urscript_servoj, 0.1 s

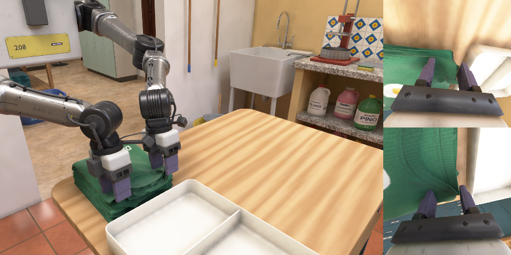R joints 73 9 -87 47 72 -73 -51, 694 -89 72, 15 0 -99, 99 2 15, 50. L joints 74 6 -88 44 72 -72 -48, 693 60 73, 16 0 -99, 99 2 16, 50. Torso joints 378. Base. Camera 1196 -344 482, -64 65 -42, 71 71 1
servoj([1.2814, 0.1571, -1.5164, 0.8166, 1.2530, -1.2684, -0.8943]) # right
rq_move(118) # right
servoj([1.2889, 0.0985, -1.5329, 0.7759, 1.2612, -1.2591, -0.8360]) # left
rq_move(120) # left
set_torso([0.378])
set_base([0.000, 0.000, 0.0000])

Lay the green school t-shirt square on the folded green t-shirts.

servoj([1.2879, 0.1619, -1.5136, 0.8271, 1.2536, -1.2769, -0.8905]) # right
servoj([1.2953, 0.1038, -1.5309, 0.7899, 1.2593, -1.2655, -0.8280]) # left
